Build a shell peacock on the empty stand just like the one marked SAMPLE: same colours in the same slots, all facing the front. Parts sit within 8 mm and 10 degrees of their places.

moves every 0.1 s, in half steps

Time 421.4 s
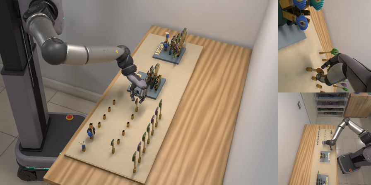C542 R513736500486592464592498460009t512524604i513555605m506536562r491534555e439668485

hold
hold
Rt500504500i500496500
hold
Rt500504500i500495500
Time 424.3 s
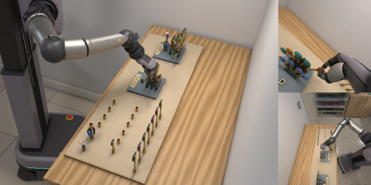C542 R525720524506599516591501459000t513531604i514547605m506537553r491535547e439666485

hold
hold
Rt502510497r500499502
hold
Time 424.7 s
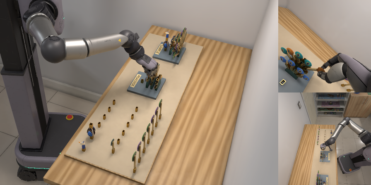C542 R526720524506599516591501459000t513531604i514547605m506537553r491535548e439666485

hold
Rr500499501
Rr500499501
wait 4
R499502503
R499504503
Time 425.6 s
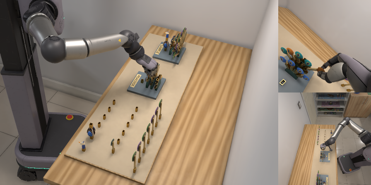C542 R526721524506599516591501459000t513531604i514547605m506537553r491534550e439666485

R499508506
R500508507
R501510509
R502514511
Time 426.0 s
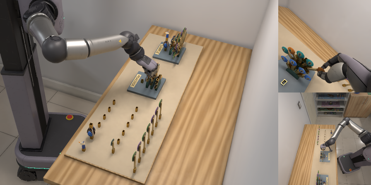C542 R526722525506599516591501459000t513531604i514547605m506537553r491534550e439666485

R504518514
R506520516
R504518514
R503514512
